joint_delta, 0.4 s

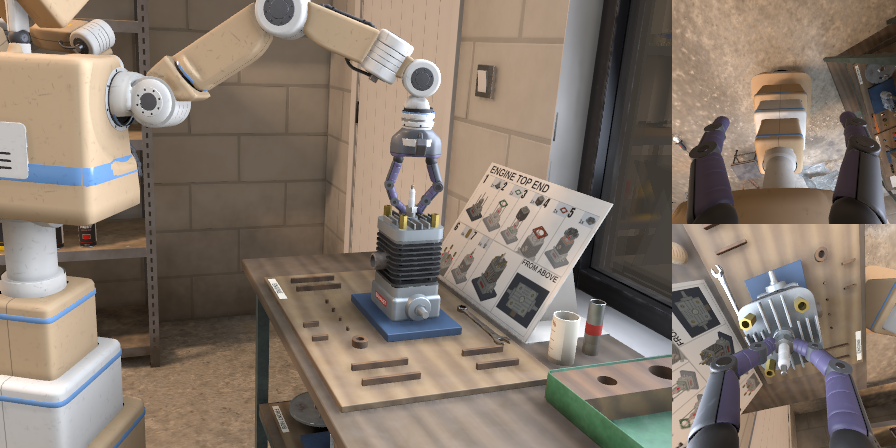R joints -3 132 -90 70 9 61 1, 44 -771 238, 0 0 -100, -13 99 0, 15, tips 0 -16 145, 0 15 146. L joints 117 -14 -91 91 -82 25 -73, 282 -30 212, 0 0 -100, 0 -100 0, 126, tips 0 75 146, 0 -74 147. Torso joints 494. Base. Camera -1159 -833 529, 95 16 -27, 18 -98 4

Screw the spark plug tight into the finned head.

R553495575495270500864486t500518492i500472486 L500500500499500500500500 B500500500
